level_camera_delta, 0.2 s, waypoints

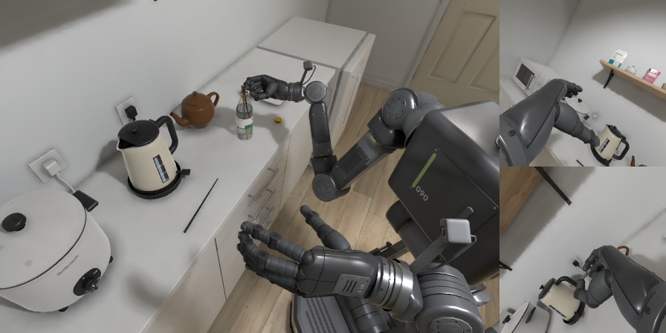R -8 510 780, -88 11 -46, -47 -6 88, 9, tips 18 30 106, 18 64 107, 6 43 74, -10 40 66, -22 39 59. L 46 354 212, -59 18 79, 78 36 51, 96, tips 15 12 123, 21 -106 124, 4 -106 125, -13 -107 122, -28 -104 102. Camera 766, 0 74 67, 100 -1 0

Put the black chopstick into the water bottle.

R484515444511493489501t500499500i500500500m500500500r500500500l500500499 L500500500
